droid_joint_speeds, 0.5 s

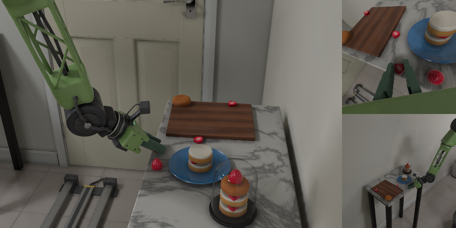R joints -9 38 125 31 -35 169, 873 58 9, 75 -18 -64, -24 -97 0, 24. Torso joints 572. Base. Camera 361 -632 604, 54 68 -50, 78 -62 -1

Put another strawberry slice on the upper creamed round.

[0.12, -0.14, -0.08, 0.02, 0.21, -0.15, 0.77, 0.000, 0.000, 0.000, 0.000]
